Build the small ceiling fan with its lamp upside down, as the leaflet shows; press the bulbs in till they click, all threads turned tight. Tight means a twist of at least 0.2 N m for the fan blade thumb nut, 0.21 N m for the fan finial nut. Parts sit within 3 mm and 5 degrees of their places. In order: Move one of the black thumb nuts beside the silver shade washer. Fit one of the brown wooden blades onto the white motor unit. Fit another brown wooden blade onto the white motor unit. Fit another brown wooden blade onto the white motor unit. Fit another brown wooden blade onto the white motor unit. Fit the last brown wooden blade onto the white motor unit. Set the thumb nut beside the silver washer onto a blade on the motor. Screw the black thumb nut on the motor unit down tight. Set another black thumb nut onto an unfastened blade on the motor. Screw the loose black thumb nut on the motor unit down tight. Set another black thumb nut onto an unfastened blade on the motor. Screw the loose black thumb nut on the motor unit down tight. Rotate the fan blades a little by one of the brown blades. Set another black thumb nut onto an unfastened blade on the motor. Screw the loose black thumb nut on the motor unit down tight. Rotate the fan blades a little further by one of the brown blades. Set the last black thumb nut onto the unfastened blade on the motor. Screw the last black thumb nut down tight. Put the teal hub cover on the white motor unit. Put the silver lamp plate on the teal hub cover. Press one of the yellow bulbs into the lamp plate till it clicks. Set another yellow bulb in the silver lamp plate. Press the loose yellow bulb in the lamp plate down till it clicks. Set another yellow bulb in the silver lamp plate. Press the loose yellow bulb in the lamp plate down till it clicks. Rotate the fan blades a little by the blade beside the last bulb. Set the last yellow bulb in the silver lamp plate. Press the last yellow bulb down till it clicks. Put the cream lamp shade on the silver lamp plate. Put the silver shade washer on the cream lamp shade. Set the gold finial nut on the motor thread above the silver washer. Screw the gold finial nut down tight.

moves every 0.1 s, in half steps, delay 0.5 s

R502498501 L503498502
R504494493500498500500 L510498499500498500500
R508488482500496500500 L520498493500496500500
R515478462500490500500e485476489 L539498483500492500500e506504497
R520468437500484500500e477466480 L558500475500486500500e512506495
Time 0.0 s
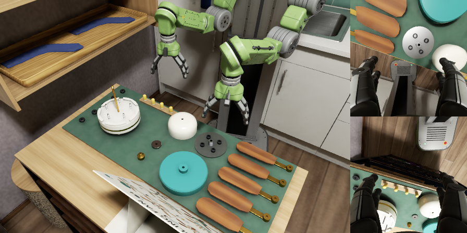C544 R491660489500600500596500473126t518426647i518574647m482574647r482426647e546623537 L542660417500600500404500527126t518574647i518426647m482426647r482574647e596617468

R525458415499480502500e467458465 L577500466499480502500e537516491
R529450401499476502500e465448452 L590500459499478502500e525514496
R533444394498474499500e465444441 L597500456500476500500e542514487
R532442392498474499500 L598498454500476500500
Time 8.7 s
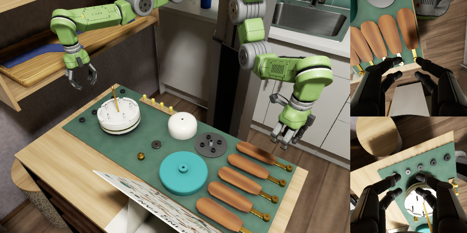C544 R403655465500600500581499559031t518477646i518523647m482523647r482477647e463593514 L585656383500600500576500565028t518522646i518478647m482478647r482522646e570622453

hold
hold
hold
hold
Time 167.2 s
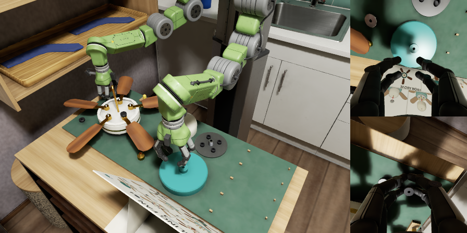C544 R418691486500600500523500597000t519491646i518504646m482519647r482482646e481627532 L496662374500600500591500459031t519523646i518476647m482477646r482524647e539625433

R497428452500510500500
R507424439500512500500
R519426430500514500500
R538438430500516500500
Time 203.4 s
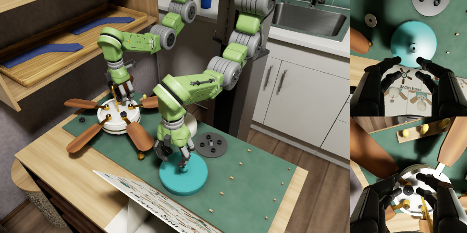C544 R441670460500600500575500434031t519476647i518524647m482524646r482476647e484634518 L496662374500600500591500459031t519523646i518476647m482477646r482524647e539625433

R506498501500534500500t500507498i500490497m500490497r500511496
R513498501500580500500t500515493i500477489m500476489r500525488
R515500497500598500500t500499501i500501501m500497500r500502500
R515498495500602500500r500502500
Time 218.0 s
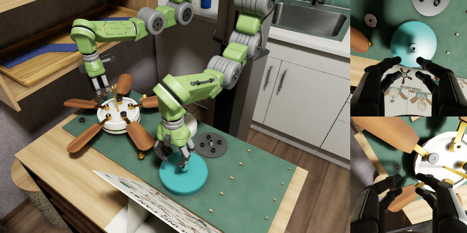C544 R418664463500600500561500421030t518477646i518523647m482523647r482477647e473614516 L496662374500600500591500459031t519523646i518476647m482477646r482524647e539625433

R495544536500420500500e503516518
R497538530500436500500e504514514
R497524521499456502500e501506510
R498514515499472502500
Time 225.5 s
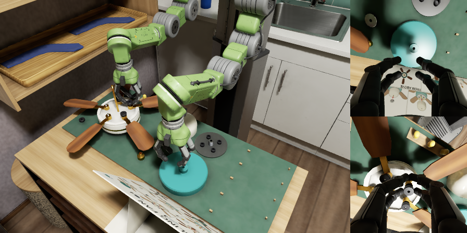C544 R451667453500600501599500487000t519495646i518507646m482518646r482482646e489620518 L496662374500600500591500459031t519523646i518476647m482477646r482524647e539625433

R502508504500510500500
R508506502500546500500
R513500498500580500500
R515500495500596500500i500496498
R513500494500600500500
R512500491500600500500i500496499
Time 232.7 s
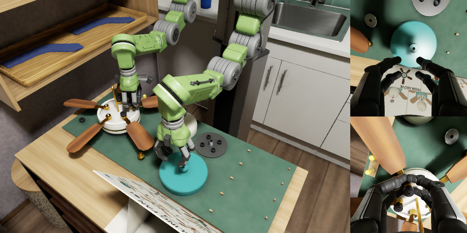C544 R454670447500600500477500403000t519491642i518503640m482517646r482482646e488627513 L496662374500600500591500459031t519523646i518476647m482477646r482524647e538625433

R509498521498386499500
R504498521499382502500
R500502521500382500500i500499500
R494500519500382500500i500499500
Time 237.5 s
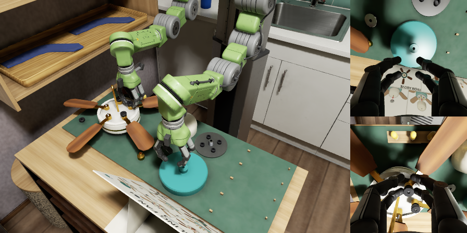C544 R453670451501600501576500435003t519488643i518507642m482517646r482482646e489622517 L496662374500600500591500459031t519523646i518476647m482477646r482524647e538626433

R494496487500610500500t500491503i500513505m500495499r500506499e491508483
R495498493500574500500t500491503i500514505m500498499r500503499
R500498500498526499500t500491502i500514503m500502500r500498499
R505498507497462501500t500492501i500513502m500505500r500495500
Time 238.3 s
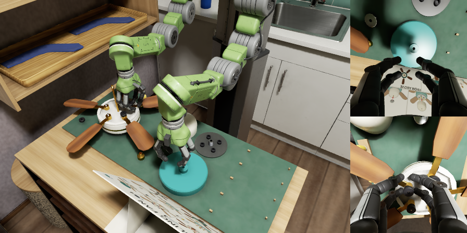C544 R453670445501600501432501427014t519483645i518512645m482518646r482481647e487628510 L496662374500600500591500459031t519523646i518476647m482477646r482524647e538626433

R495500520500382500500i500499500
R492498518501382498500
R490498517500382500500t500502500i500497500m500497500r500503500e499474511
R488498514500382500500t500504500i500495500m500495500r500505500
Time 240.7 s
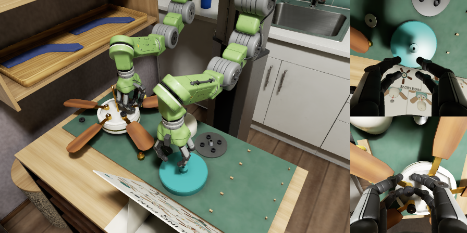C544 R454670445500600501434501425016t519482645i518513645m482518646r482482646e487629510 L496662374500600500591500459031t519523646i518476647m482477646r482524647e538626433

R495498520500382500500
R492500518500382500500
R488500516500382500500t500503500i500498500m500498500r500503500
R486498513500384500500t500506500i500496500m500496500r500505500
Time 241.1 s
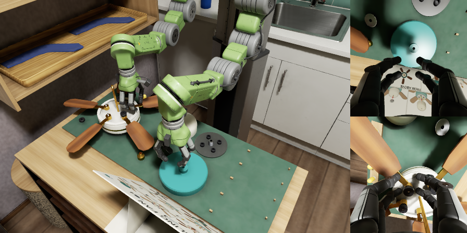C544 R455670447501600500478500403032t519475646i518524646m482523646r482476647e489627513 L496662374500600500591500459031t519523646i518476647m482477646r482524647e538626433

R487498511500390500500i500496500
R492498507500426500500t500506500i500496500m500496500r500505500
R498498503500474500500i500496500m500496500r500505500
R506498501500540500500t500502500i500496500m500496500r500501500
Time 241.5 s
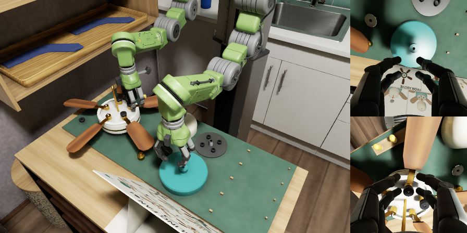C544 R454670450500600500552500414032t519476647i518524646m482524646r482476647e490624517 L496662374500600500591500459031t519523646i518476647m482477646r482524647e538626433

R514498496500592500500t500506497i500492497m500491497r500510496e502506497 Le498502499
R516500493500614500500t500514494i500482492m500480492r500521491e502508492
R515498490500618500500t500499500i500500501m500496500r500504500
R511498488500618500500
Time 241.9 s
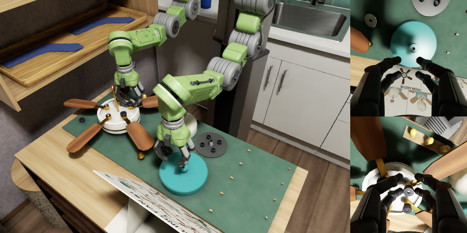C544 R451670452500600500598500483022t519482647i518520646m482520646r482480647e489620518 L496662374500600500591500459031t519523646i518476647m482477646r482524647e538626433

R508498486500618500500r500504500
R503500486500618500500m500495499r500506499
R499500486500618500500
R496500486500618500500m500494499r500507498
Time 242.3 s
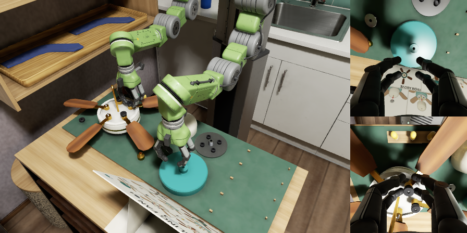C544 R453670451500600501576500435004t519490644i518511643m482518646r482482646e489622518 L496662374500600500591500459031t519523646i518476647m482477646r482524647e538626433

R494500487500610500500t500496500i500504500m500497499r500504498e490510481
R495500493500574500500t500492500i500508500m500502499r500498498
R498500499500534500500m500504499r500497498
Ri500505500m500504499
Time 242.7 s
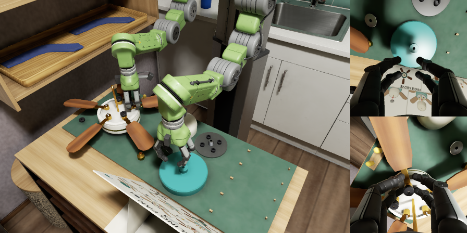C544 R455670448500600500499500400015t519485646i518515647m482519647r482481648e489626514 L496662374500600500591500459031t519523646i518476647m482477646r482524647e538626433

Rm500503499r500497499
Rm500502500r500498501
Rr500498501
R500498504499492502500
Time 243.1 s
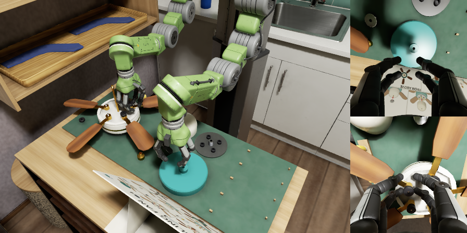C544 R453670445501600501431501427022t519481646i518519647m482519647r482480647e487629511 L496662374500600500591500459031t519523646i518476647m482477646r482524647e538626433

R504498509499452502500
R508498514500408500500
R508498518498386499500
R504498521498382499500
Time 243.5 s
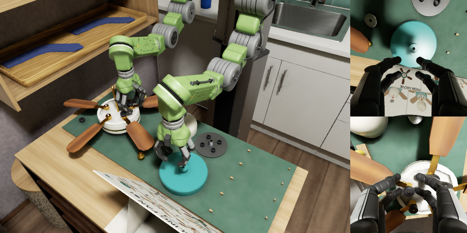C544 R453670445501600501428501430031t519477646i518524647m482523646r482477646e487629510 L496662374500600500591500459031t519523646i518476647m482477646r482524647e538626433

R500498521500382500500
R495498520500382500500
R492500518500382500500
R490500517500382500500t500502500i500497500m500498500r500503500
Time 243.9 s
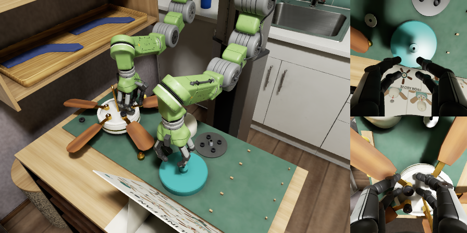C544 R454670446500600500457500410031t519477646i518524647m482524646r482476646e488628512 L496662374500600500591500459031t519523646i518476647m482477646r482524647e538626433

R488498514500382500500t500504500i500495500m500495500r500505500
R485498510500390500500i500495500
R490498506500428500500t500504500i500495500m500495500r500505500
R498500503500474500500t500504500i500496500m500496500r500504500e500480500 Le498502499
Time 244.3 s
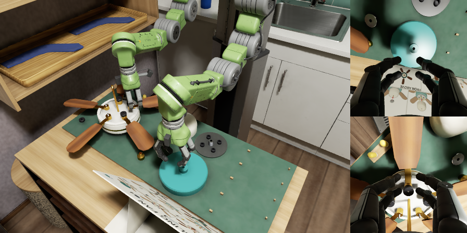C544 R454670450500600500542500409031t519477646i518524647m482524646r482476646e489625516 L496662374500600500591500459031t519523646i518476647m482477646r482524647e538626433

R507500500502538501500t500502499i500494498m500495498r500506498
R515498497502590501500t500511495i500482492m500481492r500519492
R517500494500614500500t500520490i500470483m500468483r500533483
R515498490499618502500t500524487i500467478m500461476r500540475
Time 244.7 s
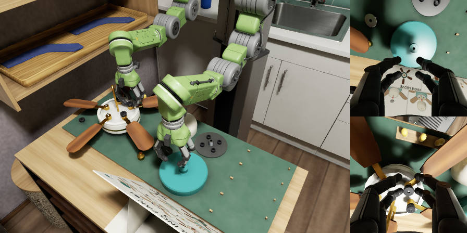C544 R451670452501600500596499472024t519480646i518520647m482520646r482480647e489621518 L496662374500600500591500459031t519523646i518476647m482477646r482524647e538626433

R511496488499618502500t500515492i500479487m500464479r500537478
R508496486500618500500t500508496i500489494m500473487r500529486
R503496486500618500500t500501499i500498499m500482492r500520492 Le498494499
R502496485500618500500t500494502i500508503m500491497r500510497e492512482
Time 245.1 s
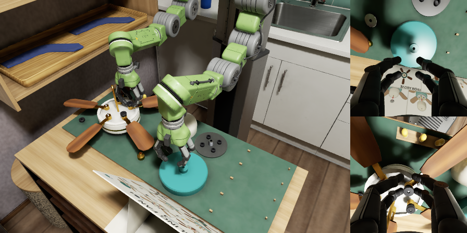C544 R452670452501600501589500454010t519485645i518511644m482517646r482482646e489620518 L496662374500600500591500459031t519523646i518476647m482477646r482524647e538626433

R496496486499618502500t500489503i500514505m500498499r500503499e492508482
R495498488499610502500m500498500
R495498493500574500500t500493502i500510503m500499500r500501499
R498498499498526499500t500495501i500509502m500503500r500498500
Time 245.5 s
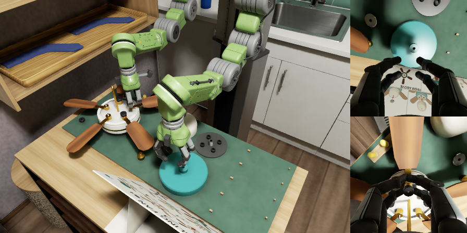C544 R454670449500600501521501402000t519492642i518502640m482516645r482483646e489625515 L496662374500600500591500459031t519523646i518476647m482477646r482524647e538626433

R504498509497462501500t500495501i500509501m500505500r500495500
R509498517500408500500t500496501i500507501m500506500
R508498518500386500500m500504501
R504500521500382500500
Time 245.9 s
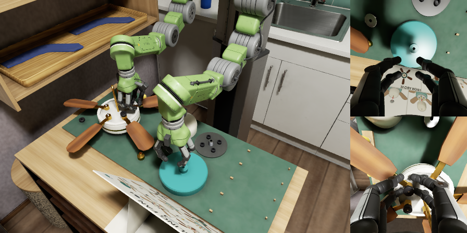C544 R454670445500600501440501420015t519482645i518513644m482518646r482481646e488628511 L496662374500600500591500459031t519523646i518476647m482477646r482524647e538626433

R500500521500382500500t500501500
R495498520500382500500t500501500
R492498518500382500500e499476513
R488500516500382500500t500502500i500498500m500496499r500502500
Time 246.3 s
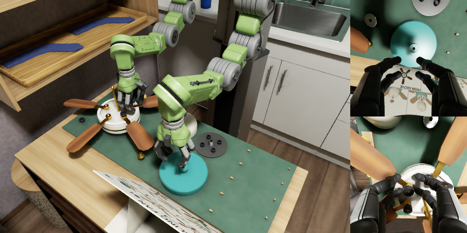C544 R454670446500600500447500415029t519477646i518522646m482521646r482478646e488628512 L496662374500600500591500459031t519523646i518476647m482477646r482524647e538626433

R486500513500382500500t500505500i500496500m500494499r500504500
R487500511500390500500
R492498507500428500500t500505500i500496500m500495500r500504500
R497498505500476500500t500504500i500496500m500496500r500504500
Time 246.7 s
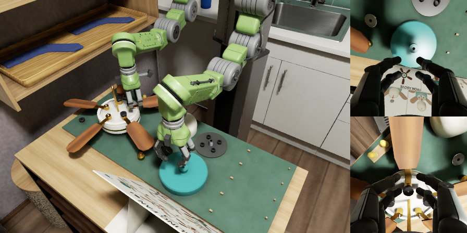C544 R454670450500600500542500409032t519476646i518524646m482525647r482476646e490625516 L496662374500600500591500459031t519523646i518476647m482477646r482524647e538626433

R504498500500538500500i500496500m500501500r500499500
R514498496500590500500t500502499i500496499m500495499r500505499e501512494
R516498493500614500500t500511495i500484493m500481492r500518493e502512492
R515498490500618500500t500519490i500473486m500469485r500531485
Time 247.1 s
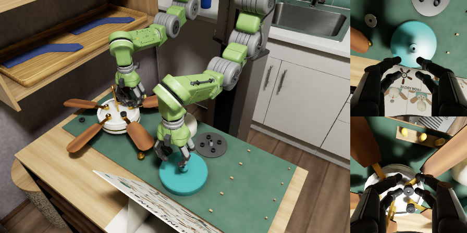C544 R451670452500600500596500472025t519480646i518521646m482520646r482479646e489620518 L496662374500600500591500459031t519523646i518476647m482477646r482524647e538626433

R511498488500618500500t500521489i500471484m500466481r500535481
R508498486500618500500t500511494i500484491m500469484r500531484
R503498486500618500500t500490505i500513506m500500501r500502501
R501498487500618500500t500489504
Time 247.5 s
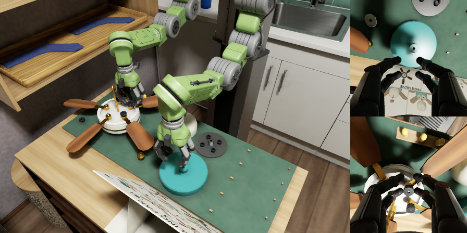C544 R452670452500600500589500454017t519484646i518517646m482519647r482480647e489621518 L496662374500600500591500459031t519523646i518476647m482477646r482524647e538626433

R496498486500618500500t500490504m500500501r500503501
R495500488500610500500t500492501i500509502m500502500r500501500
R495500493499574502500t500491501i500510501m500506500r500496500
R498500499499526502500m500507500r500495499
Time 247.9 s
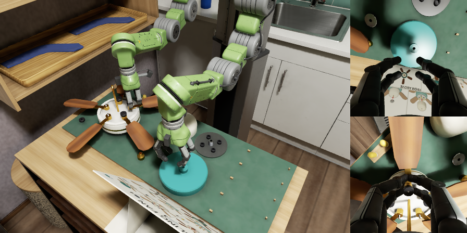C544 R454670449501600501521500402000t519494642i518504640m482516645r482482646e489625515 L496662374500600500591500459031t519523646i518476647m482477646r482524647e538626433

R504498509500462500500t500496500i500505500r500495498
R509498517500408500500t500499500i500501500m500501499r500497499
R507498520498386499500r500499500
R504498521498382499500
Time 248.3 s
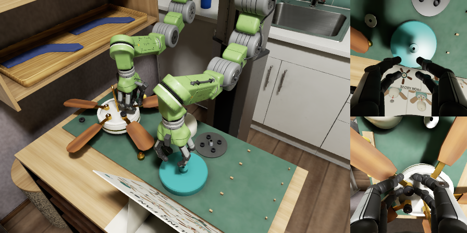C544 R454670445501600501440501420018t519482646i518517646m482519647r482481648e487629511 L496662374500600500591500459031t519523646i518476647m482477646r482524647e538626433

R500498521500382500500
R496500519500382500500
R492500518500382500500
R488500516500382500500t500503500i500497500m500498500r500503500
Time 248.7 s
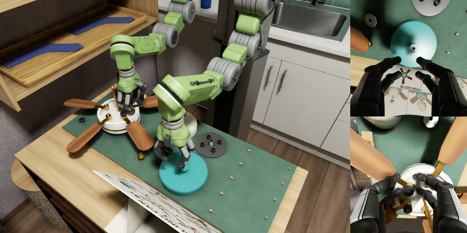C544 R454670446500600501457501410033t519476647i518524647m482525647r482476646e488629512 L496662374500600500591500459031t519523646i518476647m482477646r482524647e538626433

R486498513500382500500t500505500i500495500m500496500r500505500
R487498511500390500500t500505500i500495500r500505500
R491498508500428500500t500505500i500495500m500496500r500505500
R497498505500476500500t500504500i500496500m500496500r500501500
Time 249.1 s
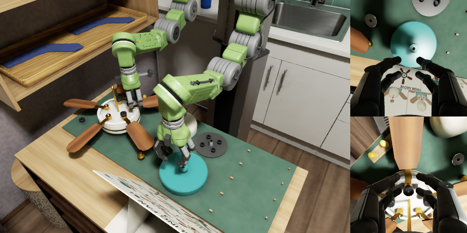C544 R455670449500600500531500405032t519475647i518524647m482524646r482476647e489626516 L496662374500600500591500459031t519523646i518476647m482477646r482524647e538626433

R507498500500538500500m500496501e503488499 Le498502499
R514498496500590500500t500506498i500490497m500490497r500512496
R516500493502614501500t500515493i500478490m500478490r500525489
R515500490502618501500t500499501i500501501m500498500r500503500
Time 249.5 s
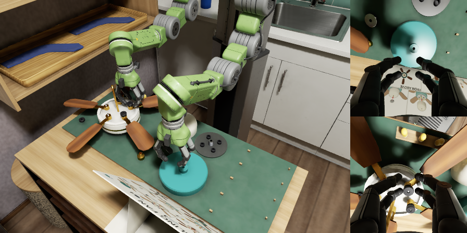C544 R452670452501600500593499463026t519479647i518521647m482522646r482479647e489622518 L496662374500600500591500459031t519523646i518476647m482477646r482524647e538626433

R511498488500618500500t500494502i500508503r500502500
R508498486499618502500t500493503r500503500
R503500486500618500500m500497500r500505500e494516483
R500500484500618500500m500496499e492508482
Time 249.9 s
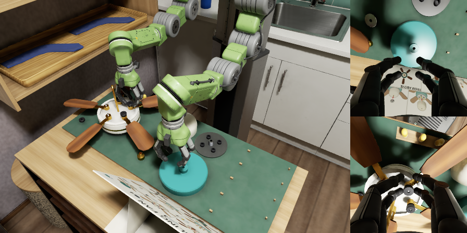C544 R452669452501600500589499454014t519485646i518515646m482518647r482481647e489620518 L496662374500600500591500459031t519523646i518476647m482477646r482524647e538626433

R496500486500618500500r500506499e490510481 Le502490501
R494500487500610500500t500497500i500503500m500498498r500503498e490516481 Le502486501
R495498493500574500500t500492500i500508500m500504498r500497498
R498498499499534502500i500508500m500505498r500496498
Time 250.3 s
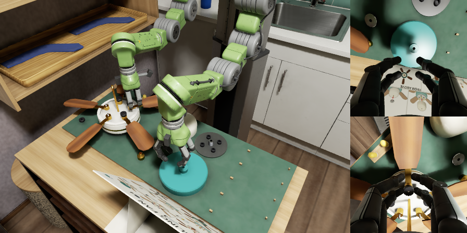C544 R454670449500600501521501402013t519485646i518514646m482518647r482481647e489625515 L496662374500600500591500459031t519523646i518476647m482477646r482524647e538626433

Rm500505499r500496499
Rm500503501r500497500
hold
hold
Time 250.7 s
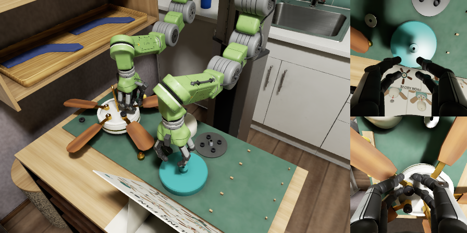C544 R454670445501600501440501420016t519484647i518516646m482518647r482481648e487628511 L496662374500600500591500459031t519523646i518476647m482477646r482524647e539625433

R504498509498452499500
R507498516498404499500
R508500518500384500500
R504500521500384500500
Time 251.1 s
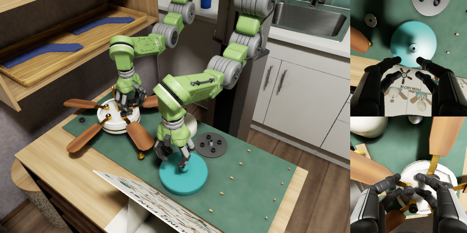C544 R453670445500600501428500430031t519476647i518524646m482524646r482477646e487629511 L496662374500600500591500459031t519523646i518476647m482477646r482524647e539625433

R501498522500384500500
R498498520500384500500t500503500i500498500m500497500r500502500
R493500517500384500500t500505500i500495500m500495500r500504500e500474512
R489500515500390500500m500495500e498474508 Le496508495
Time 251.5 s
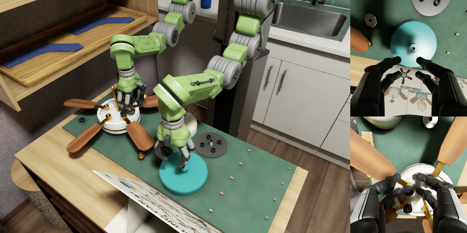C544 R454670446500600500457500410032t519476647i518524646m482524647r482477646e488628513 L496662373500600500591500459031t519523646i518476647m482477646r482524647e539625433

R491498511500426500500t500505500i500495500m500495500r500504500e497484505
R499500506500476500500i500496500m500496500r500504500e498496499
R505498499500540500500i500497500r500504500
R511498493502590501500t500506498i500491497m500489496r500510497
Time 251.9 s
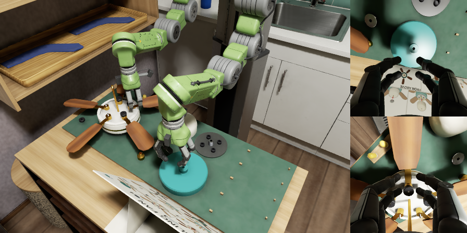C544 R454670450500600500540500408031t519477647i518524646m482524647r482477646e490625516 L496662374500600500591500459031t519523646i518476647m482477646r482524647e539625433

R511498488500612500500t500514494i500479491m500477490r500522491
R508498486500616500500t500518490i500474486m500470484r500529485
R503498486500616500500t500494502i500507503m500499500r500503500
R500498484500616500500t500491504
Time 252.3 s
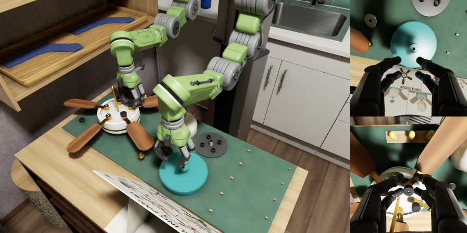C544 R453670452500600500582500442020t519483647i518519646m482519647r482480646e490621518 L496662374500600500591500459031t519523646i518476647m482477646r482524647e538626433

R496498486500618500500m500498501e490510481
R495498488500610500500t500493502i500509502m500501500r500501500
R494498494499572502500t500491501i500510501m500505500r500496500
R498500499499524502500m500506499r500495499
